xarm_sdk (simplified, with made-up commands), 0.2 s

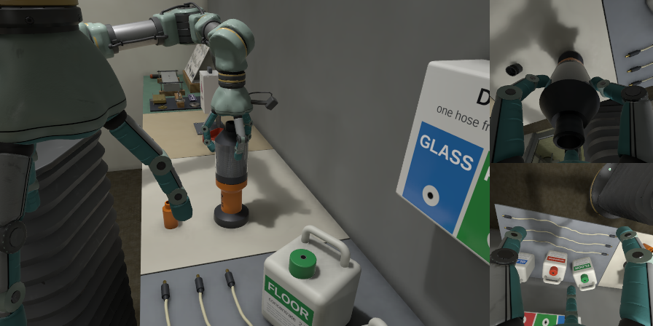R 405 -328 360, 0 0 -100, 0 100 0, 142, tips 0 -82 147, 71 41 147, -71 41 147. L 470 196 207, 0 0 -100, 44 -90 0, 72, tips 0 42 146, 40 -22 146, -39 -22 146. Base. Camera 546 -530 526, -5 90 -44, 100 7 2
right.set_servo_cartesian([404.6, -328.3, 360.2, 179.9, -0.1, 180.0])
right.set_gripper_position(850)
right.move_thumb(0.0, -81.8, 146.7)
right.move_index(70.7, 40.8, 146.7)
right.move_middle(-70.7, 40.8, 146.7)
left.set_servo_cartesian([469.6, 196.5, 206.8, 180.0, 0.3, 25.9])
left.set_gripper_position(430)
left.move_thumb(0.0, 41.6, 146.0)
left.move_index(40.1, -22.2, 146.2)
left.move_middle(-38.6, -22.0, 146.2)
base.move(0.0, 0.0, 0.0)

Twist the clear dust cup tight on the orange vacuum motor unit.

right.set_servo_cartesian([405.2, -328.0, 360.0, 179.9, -0.1, 180.0])
left.set_servo_cartesian([470.1, 197.1, 203.4, 180.0, 0.3, -8.1])
left.set_gripper_position(341)
left.move_thumb(0.0, 10.1, 134.7)
left.move_index(-1.5, 0.9, 127.4)
left.move_middle(4.4, -2.1, 126.2)
base.move(0.1, 0.2, 0.0)
